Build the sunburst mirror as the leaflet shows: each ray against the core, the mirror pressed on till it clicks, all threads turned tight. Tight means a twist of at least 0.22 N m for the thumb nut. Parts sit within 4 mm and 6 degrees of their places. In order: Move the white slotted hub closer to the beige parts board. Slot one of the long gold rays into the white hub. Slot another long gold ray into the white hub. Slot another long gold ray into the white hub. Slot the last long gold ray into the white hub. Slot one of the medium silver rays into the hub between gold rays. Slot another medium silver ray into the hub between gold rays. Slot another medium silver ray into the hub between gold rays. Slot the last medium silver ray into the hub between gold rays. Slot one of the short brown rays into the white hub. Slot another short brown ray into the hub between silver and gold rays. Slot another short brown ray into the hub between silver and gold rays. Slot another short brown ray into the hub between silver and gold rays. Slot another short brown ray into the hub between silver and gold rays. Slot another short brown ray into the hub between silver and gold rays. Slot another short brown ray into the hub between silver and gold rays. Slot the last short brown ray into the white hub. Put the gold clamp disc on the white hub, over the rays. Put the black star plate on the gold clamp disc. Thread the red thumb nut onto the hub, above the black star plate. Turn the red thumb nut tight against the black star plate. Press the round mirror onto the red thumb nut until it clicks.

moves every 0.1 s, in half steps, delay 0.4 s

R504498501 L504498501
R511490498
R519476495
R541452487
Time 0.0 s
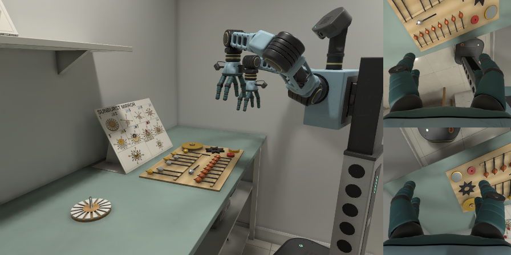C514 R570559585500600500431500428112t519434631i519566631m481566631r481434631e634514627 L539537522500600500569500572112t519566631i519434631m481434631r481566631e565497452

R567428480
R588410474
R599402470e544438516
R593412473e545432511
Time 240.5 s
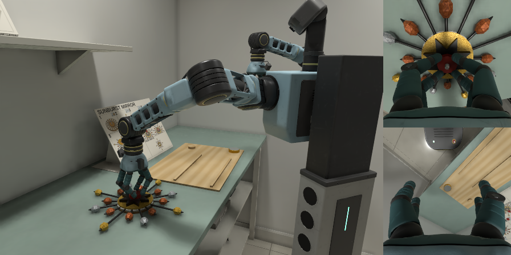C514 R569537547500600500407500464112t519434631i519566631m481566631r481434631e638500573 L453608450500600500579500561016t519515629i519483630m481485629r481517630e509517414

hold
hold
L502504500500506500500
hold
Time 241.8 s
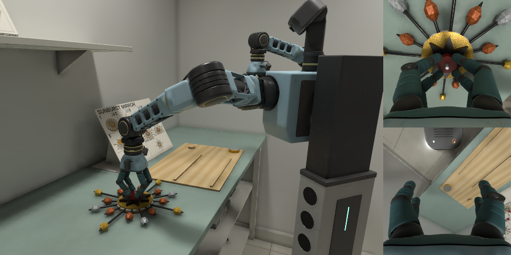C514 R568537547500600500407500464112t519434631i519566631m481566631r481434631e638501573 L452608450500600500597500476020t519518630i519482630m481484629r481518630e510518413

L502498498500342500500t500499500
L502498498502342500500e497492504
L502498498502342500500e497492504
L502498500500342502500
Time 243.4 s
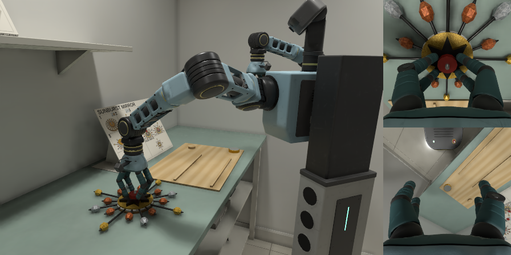C514 R568537547500600500407500464112t519434631i519566631m481566631r481434631e638501573 L453608450500600500404500527032t518524631i519476631m481476631r481524631e508512416

L502498498500342500500e494488509
L502498498500342500500
L502498500502342500500e494486511
L502498500502346502500
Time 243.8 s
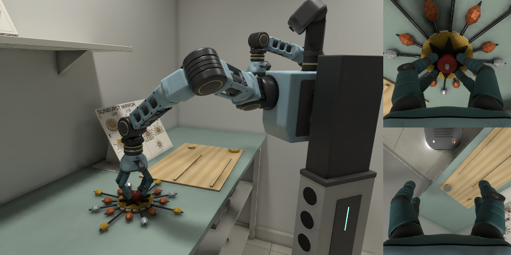C514 R568537547500600500407500464112t519434631i519566631m481566631r481434631e638500573 L453608450500600500417500444032t518524631i519476631m481476631r481524631e506510417

L502500498502364500500
L502498498500392500500e494490509
L502498498500430500500
hold
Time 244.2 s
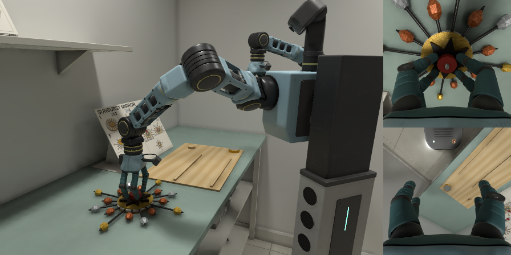C514 R568537547500600500407500464112t519434631i519566631m481566631r481434631e638500573 L452608450500600500488500401032t518524631i519476631m481476631r481524631e506507419

hold
hold
hold
hold
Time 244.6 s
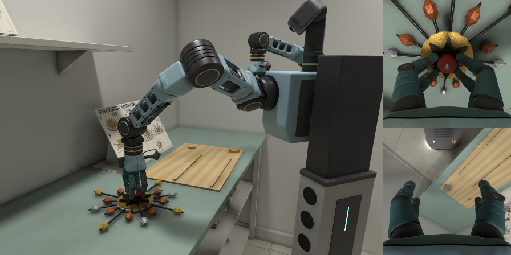C514 R568537547500600500407500464112t519434631i519566631m481566631r481434631e638500573 L452608450500600500550500413032t518524631i519476631m481476631r481524631e505505421

Lt500488500i500511500m500512500r500488500
hold
Lt500497500i500505500m500506500r500495500
Lt500493497i500510497m500510496r500490496
Lt500484492i500523489m500523488r500477488
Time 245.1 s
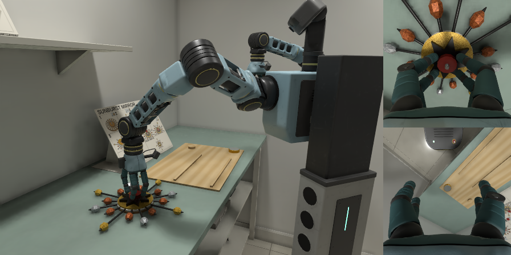C514 R568537547500600500407500464112t519434631i519566631m481566631r481434631e638501573 L453608450500600500555500417032t518524631i519476631m481476631r481524631e505505421

Lt500482492i500525487m500525487r500474487
L502502498t500485493i500524488
L502506498t499489495i500521490r500479490
L502510500500514500500t499489495i500520490m500520490r500479490
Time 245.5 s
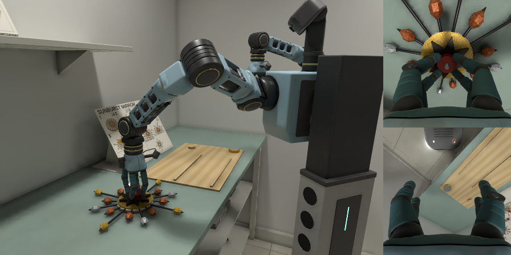C514 R568537547500600500407500464112t519434631i519566631m481566631r481434631e638501573 L453608450500600500555500417017t519516631i519483631m481484631r481517631e505505421

L502510500500536500500t499488494i500522489m500521489r500478489
L502510498500570500500t499487494i500523488m500522488r500477488
L502510498500608500500t499486493i500524487m500523487r500476487e502518490
L502510498500636500500i500525486m500524486r500475486e505522487
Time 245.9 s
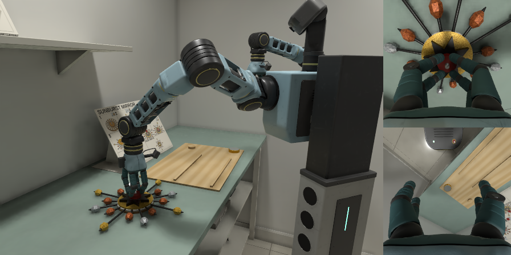C514 R569537547500600500407500464112t519434631i519566631m481566631r481434631e638500573 L452608450500600500555500417007t519511629i519488629m481488629r481512629e505505421

L502510498498652500500t499485492i500526485m500525485r500474485e505524487
L502512498498658500500t499484492m500526485r500473484e502526488
L502512498498658500500t499484491i500528483m500527483r500472483e502522490
L502514498498660500500e502524490
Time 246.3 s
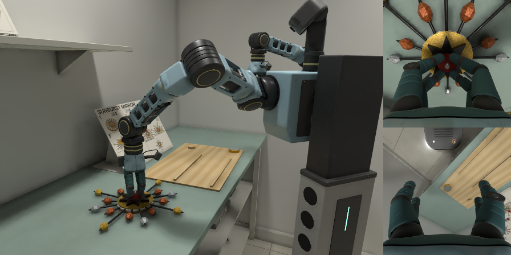C514 R569537547500600500407500464112t519434631i519566631m481566631r481434631e638500573 L452608450499600500529500404007t519511629i519488629m481489629r481512629e505506420

L502514498500660500500t499483491i500529483m500528483r500471482
L502516498498660500500
L502516498498660500500e499518496
L500518498498660500500e499518496
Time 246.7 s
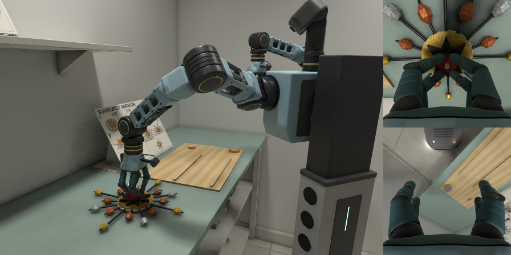C514 R569537547500600500407500464112t519434631i519566631m481566631r481434631e638500573 L453608450499600500449500414007t519511629i519488629m481489629r481512629e506509418

L500520498498660500500e499522494
L500520498498660500500e499518496
L500520498498660500500e499518496
L500520498498658500500e498514498
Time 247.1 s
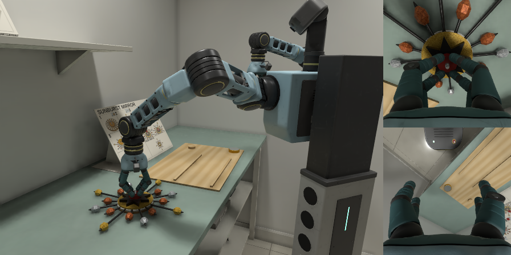C514 R569537547500600500407500464112t519434631i519566631m481566631r481434631e638501573 L453608451499600500402499482007t520511628i519488629m481489628r481512629e507511417

L500520498498652500500e498514498
L500520498498644500500e498514498
L500520498498634500500e498512498
L500520500500624500500e498512498
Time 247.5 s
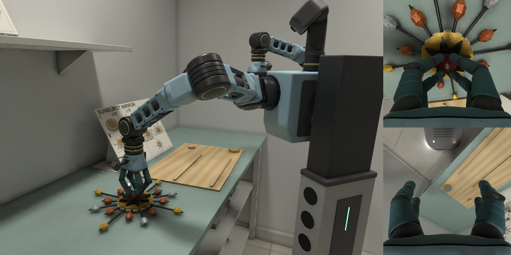C514 R569537547500600500407500464112t519434631i519566631m481566631r481434631e638501573 L453608450499600500422499563007t520511628i519488629m481489628r481512629e508514415

L500520500500614500500e498512498
L500520500500604500500
L500520500500596500500
L500520500500588500500
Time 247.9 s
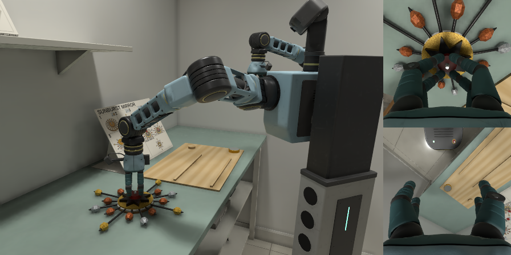C514 R569537547500600500407500464112t519434631i519566631m481566631r481434631e638501573 L453608450500600500490500600007t520511628i519488629m481489628r481512629e508516415

L500520500500582500500
L500520500500576500500e498510500
L500520500500572500500e498510500
L500520500500570498500e498510500
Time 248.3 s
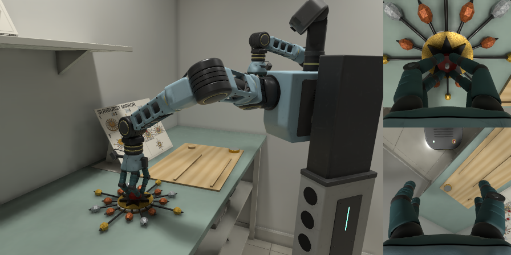C514 R569537547500600500407500464112t519434631i519566631m481566631r481434631e638500573 L453608450500600500546500589007t520510628i519487629m481489628r481512629e508516414

L500520502498568498500e496512499
L502520502498568498500e493508503
L502520502498568498500e493506503
L503520505498558498500e493506503
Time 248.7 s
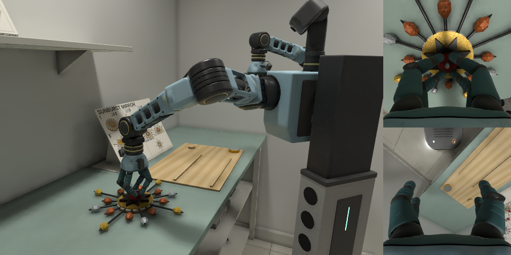C514 R569537547500600500407500464112t519434631i519566631m481566631r481434631e638501573 L453608450499600500577501564007t521510628i519487629m481490628r481513629e509517414

L503518505498540498500
Lm500520486r500474484
L504518503
Lt494489493i500529484m500517487r500475485
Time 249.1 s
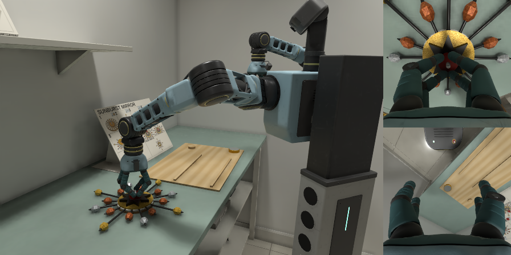C514 R569537547500600500407500464112t519434631i519566631m481566631r481434631e638501573 L452608450498600501594501534005t523508627i519487628m481495627r481510628e509517413

Lt494489494i500528485m500517488r500476486
hold
L504512503496504497500t495491495i500524488m500513491r500480489
L504504503496500497500t494503500i500510496m500499498r500493496
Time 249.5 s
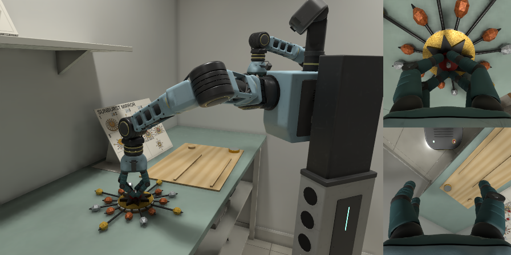C514 R569537547500600500407500464112t519434631i519566631m481566631r481434631e638500573 L452608450498600502598502520004t524506627i519486628m481497627r481510628e510518413

L504498503496498497500t494516504i500493502m500482504r500511503
L504498501496498497500t494520504i500487503m500476504r500517503
Lt494523504i500483504m500473505r500519503
Lt496520503i500489502m500482503r500517502
Lt496516502i500496501m500494501r500513502
Lt496513501
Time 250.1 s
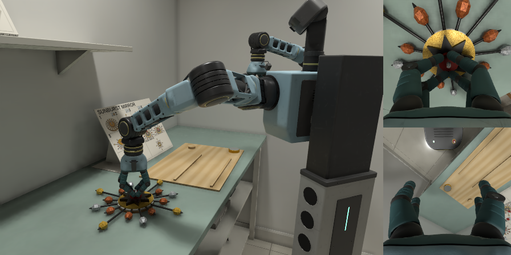C514 R569537547500600500407500464112t519434631i519566631m481566631r481434631e638500573 L452608450499600501598501521005t524508627i519487627m481496626r481511628e510518413

Lt497505501i500502500m500502500r500503501
Lt498495500i500508499m500508499r500491499
L504498499t499488498i500514496m500514496r500484497
L502486498t499486497i500516495m500516495r500480495
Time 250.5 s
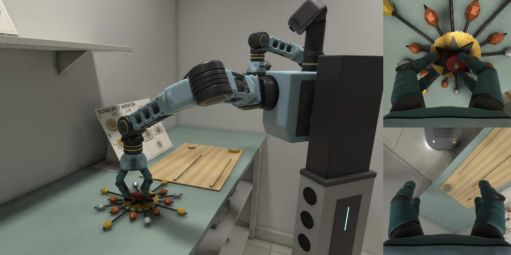C514 R569537547500600500407500464112t519434631i519566631m481566631r481434631e638500573 L452608450499600500598501521039t520528630i519473631m481471631r481530631e510517413

L504468503500498500500t499492498i500509497m500509497r500486497
L510448510500496500500t499505501i500494501m500495501r500502500
L527446528500488500500t499516503i500480504m500481504r500517503
L545458551500478500500t500517502i500477503m500478503r500521503e511486498
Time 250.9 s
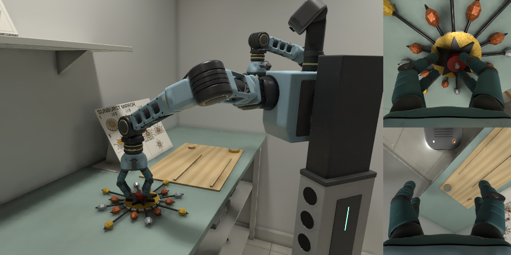C514 R569537547500600500407500464112t519434631i519566631m481566631r481434631e638500573 L453608450500600500598500521032t520527631i519479630m481478630r481528631e510517413

L566476580500464500500i500483502e502488502
L585490608500454500500t500505500e488492510
L600496627500446500500e475492516
L610498637502442500500e458502527
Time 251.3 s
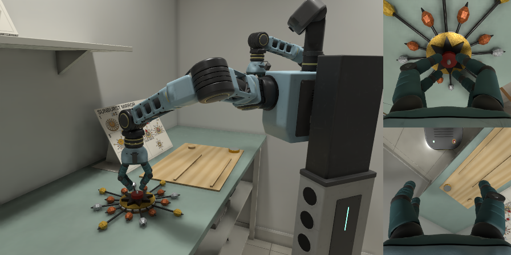C514 R568537547500600500407501464112t519434631i519566631m481566631r481434631e638500573 L454602452500600500597500523029t519526630i519480629m481480629r481521629e512515413

L614498642502440498500e442512536
L616500642502438498500e425522551
L616500642502438498500e412534567
L616500642502438498500e402546585
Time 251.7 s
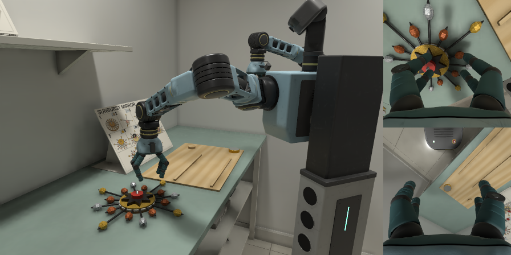C514 R568537547501600500407501464112t519434631i519566631m481566631r481434631e638501573 L465599466499600499590501543057t519537631i519464631m481464631r481536631e511513414

L616500642502438498500e398560609
L616498642502438500500
L616498642502438500500
L616498642502438500500
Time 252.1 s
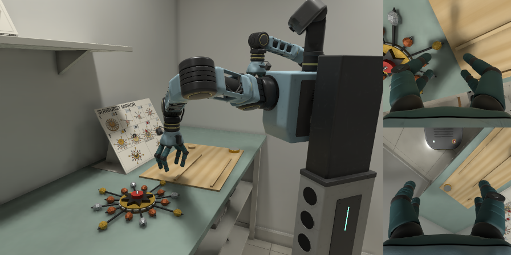C514 R568537547500600500407500464112t519434631i519566631m481566631r481434631e638500573 L482599489499600499571501570057t519537631i519464631m481464631r481537631e500515421

L616500642502438498500
L616500642504438499500e469570696
L616498642504438501500
L616498640502438500500
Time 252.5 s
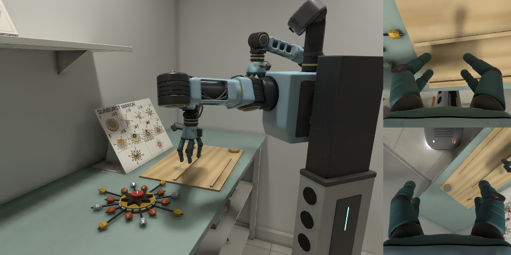C514 R568537547500600500407501464112t519434631i519566631m481566631r481434631e638501573 L500599511499600499544501590057t519537631i519463631m481464631r481537631e484525440

L616498640502438500500
L616498640502438500500
L616502642502438500500
L616508640502438500500
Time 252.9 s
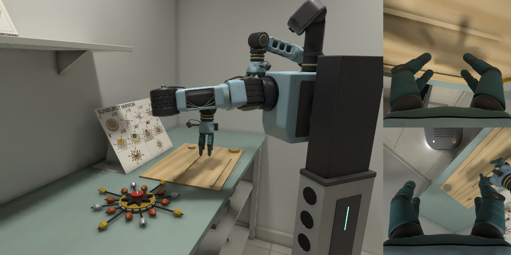C514 R568537547500600500407501464112t519434631i519566631m481566631r481434631e638500573 L517599534500600499512501599057t519537631i519463631m481464631r481537631e477537470

L611514635504442501500
L602520625504446501500
L584520604504456499500
L563520575504466499500
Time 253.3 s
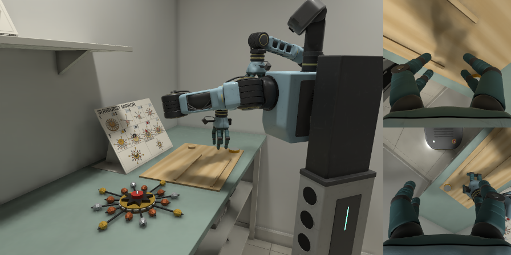C514 R568537547501600500407501464112t519434631i519566631m481566631r481434631e638500573 L535599556499600498479501598057t519537631i519463631m481464631r481537631e485545500

L538514546504478499500
L520510524
L506504509
hold
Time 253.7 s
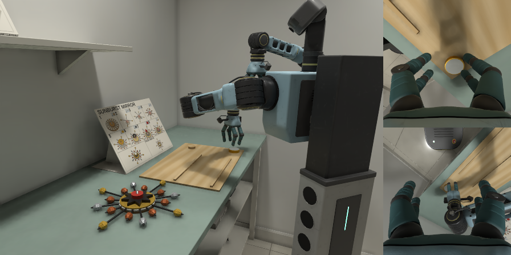C514 R569537547500600500407501464112t519434631i519566631m481566631r481434631e638500573 L551602577499600498451502587057t519537631i519463631m481464631r481537631e501548520

hold
hold
hold
hold
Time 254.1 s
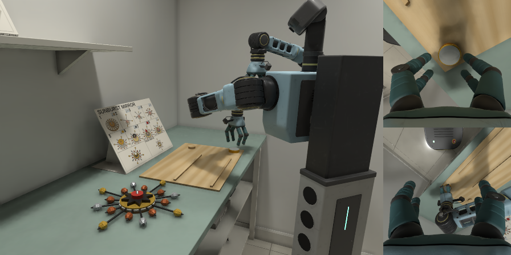C514 R569537547500600500407500464112t519434631i519566631m481566631r481434631e638500573 L556604583500600499443501582057t519537631i519463631m481464631r481537631e507549524

L498500498
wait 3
L496514499
L492530500
L492542500
L494544501
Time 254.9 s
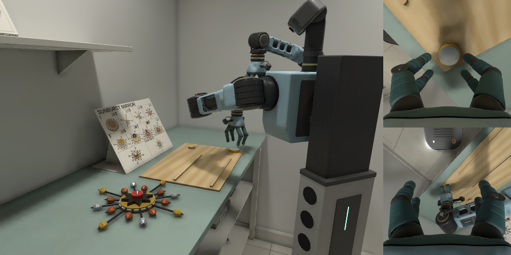C514 R569537547500600500407500464112t519434631i519566631m481566631r481434631e638500573 L556604583500600500443500582057t519537631i519463631m481464631r481537631e507549524

L498538500
L500530498
L500522498
L500516498t500494500i500506500m500506500r500494500
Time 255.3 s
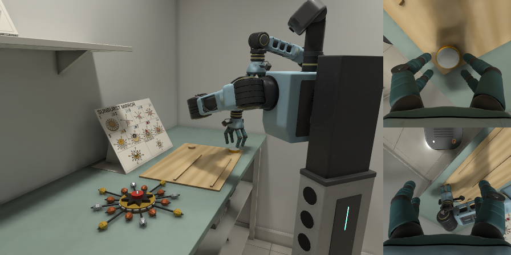C514 R569537547500600500407500464112t519434631i519566631m481566631r481434631e638500573 L555607583500600500443500582057t519537631i519463631m481464631r481537631e507550524

L500512498t500488500i500512500m500512500r500488500
Lt500488500i500512500m500512500r500488500
Lt500498499i500504499m500504500r500496499
Lt500496498i500507498m500508498r500493498
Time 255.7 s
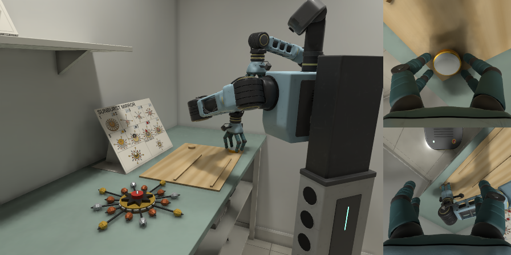C514 R569537547500600500407500464112t519434631i519566631m481566631r481434631e638500573 L554613583500600500443500582057t519537631i519463631m481464631r481537631e507552523

Lt500493498i500512497m500514497r500487497
Li500512497
hold
hold
L500486498
